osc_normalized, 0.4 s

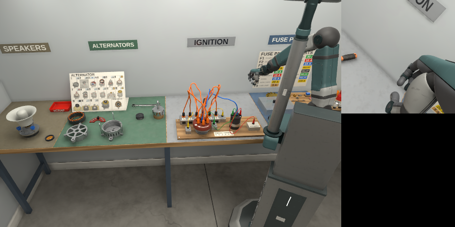R 406 373 1133, 4 16 -99, 78 62 14, 8, tips 18 31 107, 18 64 108, 6 44 74. Base. Camera -1093 211 1895, 72 38 -58, 45 -89 -2

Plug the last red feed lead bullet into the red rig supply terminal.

[0.000, 0.000, 0.000, 0.000, 0.000, 0.000, 0.32, 0.265, 0.398, -0.175, 0.044, 0.471, -0.062, -0.011, 0.635, 0.223, 0.000, 0.000, 0.000]
